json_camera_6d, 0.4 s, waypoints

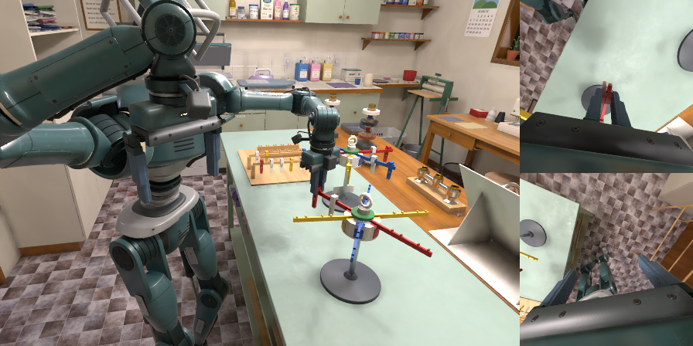R -119 10 480, -3 90 44, -69 30 -66, 110. L 168 45 927, -2 90 43, 81 -24 53, 16. Base. Camera 1511, 3 -90 -44
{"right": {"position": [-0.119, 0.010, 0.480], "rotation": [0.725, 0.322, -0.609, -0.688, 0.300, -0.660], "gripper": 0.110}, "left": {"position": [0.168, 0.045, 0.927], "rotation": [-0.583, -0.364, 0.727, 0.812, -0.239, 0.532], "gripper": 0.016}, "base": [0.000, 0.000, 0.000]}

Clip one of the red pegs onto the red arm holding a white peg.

{"right": {"position": [-0.119, 0.010, 0.479], "rotation": [0.725, 0.322, -0.609, -0.688, 0.300, -0.660], "gripper": 0.110}, "left": {"position": [0.167, 0.047, 0.927], "rotation": [-0.576, -0.366, 0.731, 0.817, -0.228, 0.529], "gripper": 0.027}, "base": [0.000, 0.000, 0.000]}
